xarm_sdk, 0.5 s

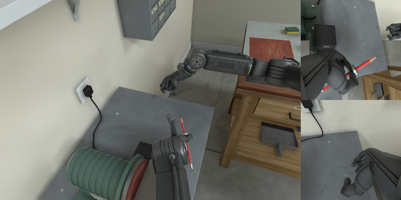R 533 -462 94, 17 62 -77, 78 -56 -28, 20, tips 14 17 91, 14 61 92, 5 37 63, -8 34 55, -18 33 50. L 432 -213 160, -59 -67 -45, -69 13 72, 0, tips 15 -30 90, 16 -45 92, 5 -38 54, -9 -35 49, -18 -35 44. Camera 431 153 719, 19 -66 -72, -98 -20 -8
right.set_servo_cartesian([532.7, -462.1, 93.6, -160.1, -35.4, 42.8])
right.set_gripper_position(206)
right.move_thumb(13.7, 16.8, 90.8)
right.move_index(13.8, 61.3, 92.1)
right.move_middle(5.0, 36.7, 62.5)
right.move_ring(-8.3, 33.5, 55.3)
right.move_little(-18.2, 32.8, 49.7)
left.set_servo_cartesian([432.3, -213.4, 160.0, 122.1, -32.2, -60.0])
left.set_gripper_position(0)
left.move_thumb(15.3, -29.7, 89.8)
left.move_index(15.8, -45.2, 91.8)
left.move_middle(5.3, -37.9, 53.8)
left.move_ring(-8.8, -35.1, 48.6)
left.move_little(-17.9, -34.5, 43.7)

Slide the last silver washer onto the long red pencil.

right.set_servo_cartesian([598.9, -533.3, 31.1, -178.9, -25.7, 51.3])
right.set_gripper_position(208)
right.move_thumb(13.7, 17.4, 90.8)
right.move_index(13.8, 60.4, 92.1)
right.move_middle(4.7, 36.7, 61.9)
right.move_little(-18.2, 33.0, 49.1)
left.set_servo_cartesian([432.5, -213.3, 160.0, 122.1, -32.1, -60.0])
left.set_gripper_position(6)
left.move_thumb(15.9, -32.9, 88.7)
left.move_index(16.5, -41.4, 89.4)
left.move_middle(5.3, -37.4, 54.2)
left.move_ring(-8.5, -34.8, 48.9)
left.move_little(-17.4, -34.1, 43.9)
